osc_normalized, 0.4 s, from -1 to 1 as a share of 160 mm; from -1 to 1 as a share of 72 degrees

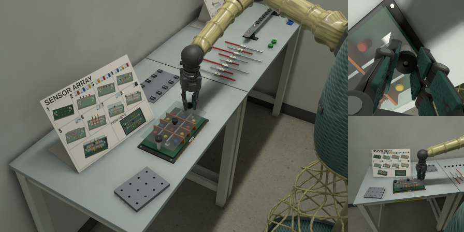R 659 -210 81, 0 0 -100, -96 -27 0, 25. Camera 549 1049 1058, 11 -76 -64, -99 -15 1

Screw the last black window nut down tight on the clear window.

[0.000, 0.000, 0.000, 0.001, 0.004, -0.619, 1.00]
